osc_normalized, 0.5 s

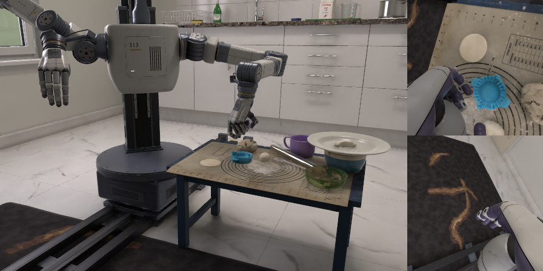R 496 -293 277, 0 0 -100, 100 0 0, 96, tips 15 -12 123, 21 106 124, 4 106 125, -13 107 122, -28 104 102. L 442 300 105, -7 50 -87, -13 86 50, 29, tips 16 -16 107, 16 -77 107, 6 -43 74, -10 -40 66, -22 -39 60. Camera 1527 -219 437, -91 30 -27, 31 95 0

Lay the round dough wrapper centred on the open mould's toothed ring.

[0.000, 0.000, 0.000, 0.000, 0.000, 0.000, -1.00, 0.000, 0.000, 0.000, 0.000, 0.000, 0.000, 0.000, 0.000, 0.000, 0.000, 0.000, 0.000, 0.000, 0.000, 0.000, -0.016, -0.143, -0.070, -0.194, -0.023, 0.001, 0.53, 0.001, -0.023, 0.002, 0.002, 0.030, 0.002, 0.000, -0.006, -0.001, 0.000, 0.000, -0.006, 0.000, 0.000, 0.000]
